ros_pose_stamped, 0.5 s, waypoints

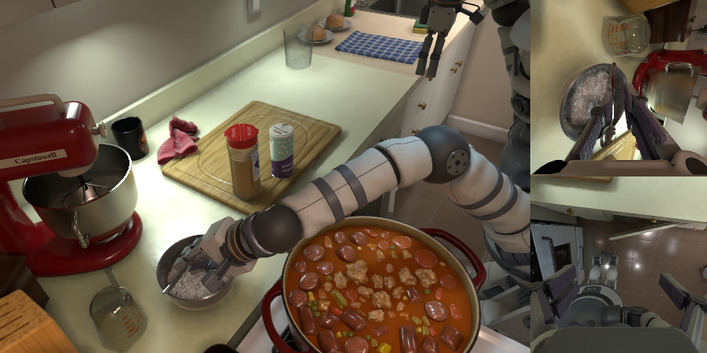R 310 -139 247, 0 0 -100, 0 -100 0, 120. L 551 558 115, 73 9 -67, 67 9 74, 18. Camera 194 865 687, 40 -65 -64, -87 -49 -5
right_pose: {position: {x: 0.3105, y: -0.1388, z: 0.2475}, orientation: {x: -1.000, y: 0.000, z: 0.000, w: 0.000}}
right_gripper: {position: 0.1200}
left_pose: {position: {x: 0.5510, y: 0.5582, z: 0.1154}, orientation: {x: 0.602, y: 0.689, z: 0.301, w: 0.270}}
left_gripper: {position: 0.0184}

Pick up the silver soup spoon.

right_pose: {position: {x: 0.3104, y: -0.1386, z: 0.2478}, orientation: {x: -1.000, y: 0.000, z: 0.000, w: 0.000}}
left_pose: {position: {x: 0.5733, y: 0.5603, z: 0.0830}, orientation: {x: 0.601, y: 0.689, z: 0.302, w: 0.270}}
